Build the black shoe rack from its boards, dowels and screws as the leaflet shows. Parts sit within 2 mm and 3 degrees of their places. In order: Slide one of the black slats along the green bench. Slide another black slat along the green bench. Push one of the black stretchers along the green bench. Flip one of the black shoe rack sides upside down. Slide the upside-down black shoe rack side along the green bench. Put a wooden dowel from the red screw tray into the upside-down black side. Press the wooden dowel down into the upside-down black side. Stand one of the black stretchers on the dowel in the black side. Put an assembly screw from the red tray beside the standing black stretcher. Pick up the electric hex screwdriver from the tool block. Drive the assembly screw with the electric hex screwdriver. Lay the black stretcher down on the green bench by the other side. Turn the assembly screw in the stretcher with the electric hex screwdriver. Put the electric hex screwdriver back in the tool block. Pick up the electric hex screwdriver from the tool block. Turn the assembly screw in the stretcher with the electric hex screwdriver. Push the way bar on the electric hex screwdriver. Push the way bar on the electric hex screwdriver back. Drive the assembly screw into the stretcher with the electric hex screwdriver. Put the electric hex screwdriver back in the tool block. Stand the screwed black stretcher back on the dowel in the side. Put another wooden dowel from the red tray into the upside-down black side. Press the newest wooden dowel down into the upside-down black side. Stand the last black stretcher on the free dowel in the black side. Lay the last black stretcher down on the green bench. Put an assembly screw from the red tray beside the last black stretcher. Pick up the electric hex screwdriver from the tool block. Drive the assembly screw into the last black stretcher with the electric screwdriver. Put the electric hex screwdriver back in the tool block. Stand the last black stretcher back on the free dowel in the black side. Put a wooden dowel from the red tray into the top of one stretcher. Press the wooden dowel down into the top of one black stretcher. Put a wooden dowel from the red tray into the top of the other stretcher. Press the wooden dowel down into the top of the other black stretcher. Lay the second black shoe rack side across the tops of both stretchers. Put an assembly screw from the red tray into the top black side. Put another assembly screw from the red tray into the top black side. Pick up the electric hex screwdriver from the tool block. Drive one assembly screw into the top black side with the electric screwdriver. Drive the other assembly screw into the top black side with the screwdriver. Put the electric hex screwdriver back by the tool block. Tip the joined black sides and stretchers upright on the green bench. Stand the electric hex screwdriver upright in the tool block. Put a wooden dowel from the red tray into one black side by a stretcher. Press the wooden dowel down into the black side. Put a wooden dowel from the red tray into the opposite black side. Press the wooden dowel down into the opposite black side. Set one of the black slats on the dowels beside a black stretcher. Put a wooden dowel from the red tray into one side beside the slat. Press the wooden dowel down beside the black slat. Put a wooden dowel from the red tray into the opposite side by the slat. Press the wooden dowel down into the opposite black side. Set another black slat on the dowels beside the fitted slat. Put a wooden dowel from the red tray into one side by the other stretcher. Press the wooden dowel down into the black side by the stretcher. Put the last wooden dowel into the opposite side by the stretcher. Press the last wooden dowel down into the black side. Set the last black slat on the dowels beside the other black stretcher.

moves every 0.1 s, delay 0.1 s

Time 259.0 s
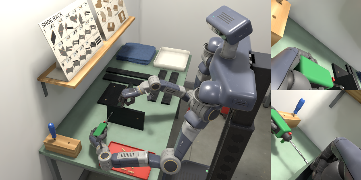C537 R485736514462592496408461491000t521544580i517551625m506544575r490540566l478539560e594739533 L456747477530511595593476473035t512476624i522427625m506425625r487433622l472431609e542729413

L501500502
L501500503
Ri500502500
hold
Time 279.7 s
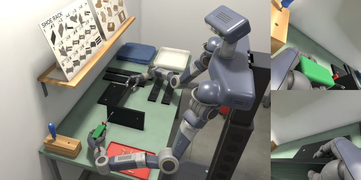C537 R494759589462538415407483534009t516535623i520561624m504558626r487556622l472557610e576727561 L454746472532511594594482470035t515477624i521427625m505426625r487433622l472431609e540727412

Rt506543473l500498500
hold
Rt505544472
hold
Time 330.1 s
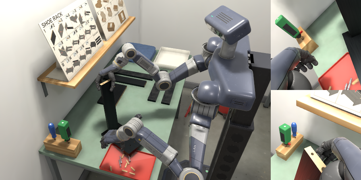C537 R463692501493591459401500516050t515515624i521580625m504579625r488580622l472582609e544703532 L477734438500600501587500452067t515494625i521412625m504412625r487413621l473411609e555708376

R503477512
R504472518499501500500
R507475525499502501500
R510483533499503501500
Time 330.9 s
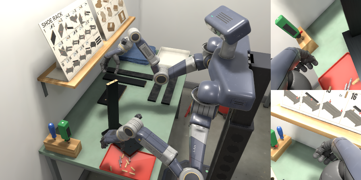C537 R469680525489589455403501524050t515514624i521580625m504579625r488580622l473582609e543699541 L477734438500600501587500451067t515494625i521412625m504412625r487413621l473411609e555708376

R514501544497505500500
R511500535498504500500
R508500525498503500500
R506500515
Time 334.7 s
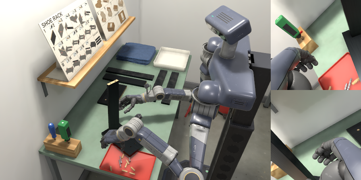C537 R483736506436540434429504570045t515517624i521577625m504577625r488578622l473580609e608740533 L477734438500600501587500452067t515494625i521412625m504412625r487413621l473411609e555708376

R481496480
R484496482501500500500
R489497487
R494498492
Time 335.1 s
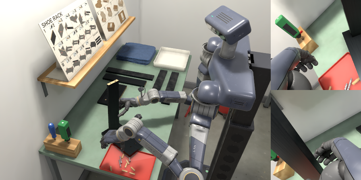C537 R474735497436540434429504571045t515517624i521577625m504577625r488578622l473580609e598740530 L477734438500600501587500452067t515494625i521412625m504412625r487413621l473411609e555708376

R498499497
hold
hold
Rt500504500i500496500m500496500r500496500l500496500
Ri500495500m500495500r500495500l500495500
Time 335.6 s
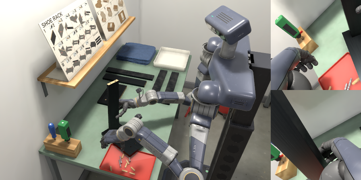C537 R472735495436540434429504571045t515517624i521577625m504577625r488578622l473580609e596739529 L477734438500600501587500451067t515494625i521412625m504412625r487413621l473411609e555708376

Rt500504500i500495500m500495500r500495500l500495500
Rt500503500i500495500m500495500r500495500l500495500
Rt500503500i500495500m500495500r500495500l500495500
Rt500503500i500495500m500495500r500495500l500495500
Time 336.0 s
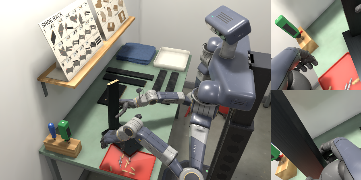C537 R472735495436540434429504571034t515521624i521570625m504570625r488571622l473573609e596739529 L477734438500600501587500452067t515494625i521412625m504412625r487413621l473411609e555708376

Rt499503500i500495500m500495500r500495500l500495500
Rt499503500i500495500m500495500r500495500l500495500
Rt500503500i500495500m500495500r500495500l500495500
Rt500504500i500495500m500495500r500494500l500495500
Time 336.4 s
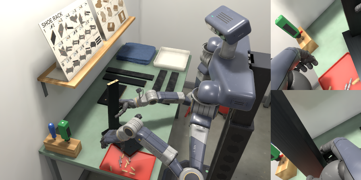C537 R472735495436540434429504571024t515525624i521564625m504564625r488565622l473567609e596739529 L477734438500600501587500452067t515494625i521412625m504412625r487413621l473411609e555708376

Ri500495500m500495500r500494500l500495500
Rt500504500i500495500m500495500r500494500l500495500
R501499500t500504501i500494500m500500499r500494500l500495500
Rt500504501i500500499m500501500r500500499l500495500
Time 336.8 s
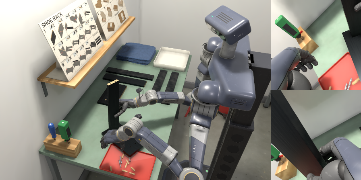C537 R472735495436540434429504571015t515529624i521558626m504559626r488558622l473560609e596739529 L477734438500600501587500451067t515494625i521412625m504412625r487413621l473411609e555708376

Rt501508498i500495498m500497499r500497499l500494500
Rt503528489i499485494m501491497r501495498
Rt506543476i498474488m501486494r501493497l501497499
Rt507548470i498473486m501486493r501492497l501496499
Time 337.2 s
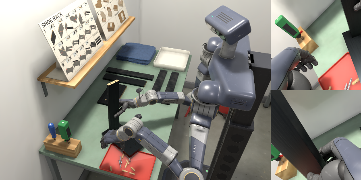C537 R472735495436541434429503571010t515531624i521556625m504557625r488557622l472556610e596739529 L477734438500600501587500451067t515494625i521412625m504412625r487413621l473411609e555708376

Rt507548470i498472485m500485493
hold
hold
Rl502496499
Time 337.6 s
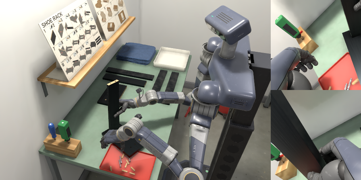C537 R472735495436541434429503571009t515532624i521556625m502556625r487556622l472556610e596739529 L477734438500600501587500452067t515494625i521412625m504412625r487413621l473411609e555708376

hold
hold
hold
hold
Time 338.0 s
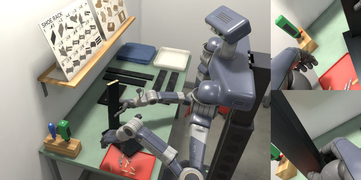C537 R472735495436540434429503571009t515532624i521556625m502556625r487556622l472555610e596739529 L477734438500600501587500452067t515494625i521412625m504412625r487413621l473411609e555708376

hold
hold
hold
hold
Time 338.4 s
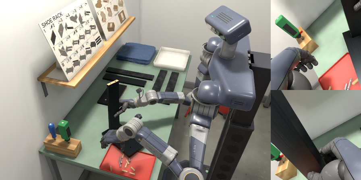C537 R472735495436540434429503571009t515532624i521556625m502556625r487556622l472555610e596739529 L477734438500600501587500452067t515494625i521412625m504412625r487413621l473411609e555708376

hold
hold
hold
R501497501499500500500
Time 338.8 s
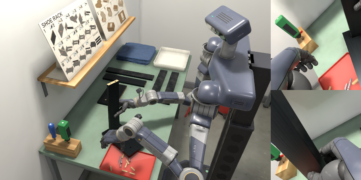C537 R472735495436540434429503571009t515532624i521556625m502556625r487556622l472555610e596739529 L477734438500600501587500452067t515494625i521412625m504412625r487413621l473411609e555708376

R500496502499499500500
R498496503499496500500
R496496505499494500500
R494496507499492500500
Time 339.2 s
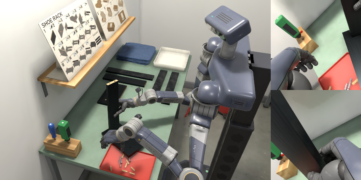C537 R471734496439541432426503567009t515532624i521556625m502556625r487555621l472554609e595739529 L477734438500600501587500452067t515494625i521412625m504412625r487413621l473411609e555708376

R494496507499491500500
R494497507499490500500
R494498507499490500500
R494497506499490500500
